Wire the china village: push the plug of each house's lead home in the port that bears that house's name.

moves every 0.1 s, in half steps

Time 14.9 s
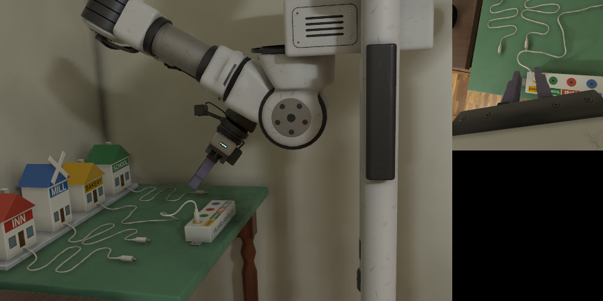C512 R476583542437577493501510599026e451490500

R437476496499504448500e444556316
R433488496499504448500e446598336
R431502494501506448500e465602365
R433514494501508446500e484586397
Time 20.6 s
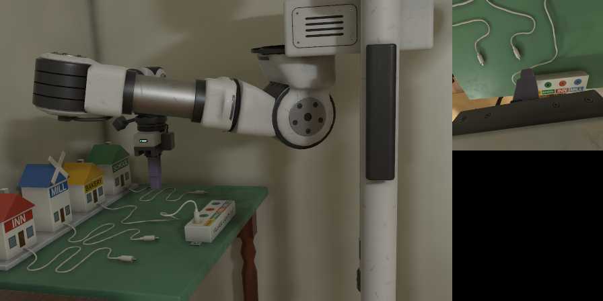C512 R455585548499600499521501598000e438517461

R468494477498492476500
R464514475497490464500
R466532477496488458500
R474544482496486458500
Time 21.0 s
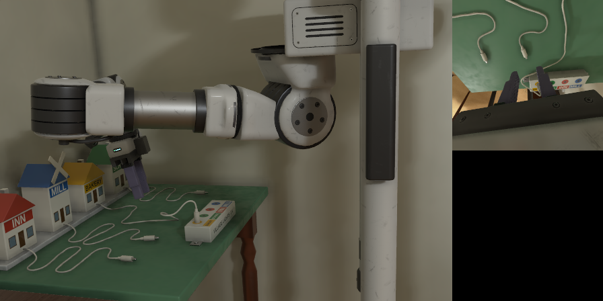C512 R449587544522597497514500599033e438525455

R483548488496488460500
R491544495499490466500
R496540496498492474500
R498530498498494484500
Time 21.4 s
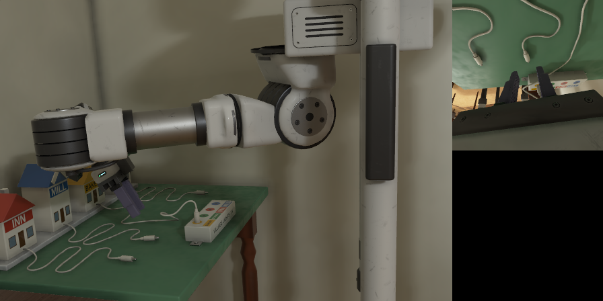C512 R446597542546589497506500600033e438537455

R498520500499496490500
R500508500
hold
R500500500
